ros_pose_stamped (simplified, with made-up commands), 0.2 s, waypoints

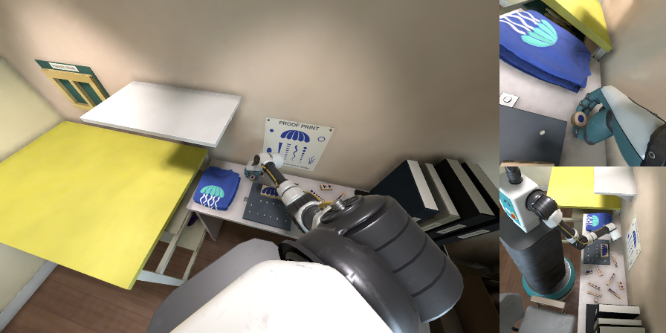R 491 -364 18, 0 -1 -100, 90 43 0, 26, tips 15 24 125, 24 66 126, 6 65 126, -10 40 66, -22 39 59. Base. Head -34 52. Camera 57 -47 806, 51 -35 -79, -57 -82 0
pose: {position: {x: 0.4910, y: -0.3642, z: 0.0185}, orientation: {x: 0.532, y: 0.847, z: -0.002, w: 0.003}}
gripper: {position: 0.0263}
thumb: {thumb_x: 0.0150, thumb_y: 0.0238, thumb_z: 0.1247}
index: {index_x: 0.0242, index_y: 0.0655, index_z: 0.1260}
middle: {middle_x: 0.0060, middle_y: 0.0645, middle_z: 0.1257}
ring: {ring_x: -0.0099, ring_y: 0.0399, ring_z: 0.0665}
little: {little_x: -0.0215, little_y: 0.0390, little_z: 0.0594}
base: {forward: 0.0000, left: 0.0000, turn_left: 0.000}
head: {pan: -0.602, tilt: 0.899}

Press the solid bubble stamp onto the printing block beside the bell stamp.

pose: {position: {x: 0.4910, y: -0.3642, z: 0.0182}, orientation: {x: 0.532, y: 0.847, z: -0.002, w: 0.003}}
gripper: {position: 0.0103}
thumb: {thumb_x: 0.0155, thumb_y: 0.0328, thumb_z: 0.1227}
index: {index_x: 0.0232, index_y: 0.0595, index_z: 0.1245}
middle: {middle_x: 0.0060, middle_y: 0.0625, middle_z: 0.1243}
ring: {ring_x: -0.0099, ring_y: 0.0399, ring_z: 0.0650}
little: {little_x: -0.0209, little_y: 0.0390, little_z: 0.0584}
base: {forward: 0.0000, left: 0.0001, turn_left: 0.000}
head: {pan: -0.599, tilt: 0.899}
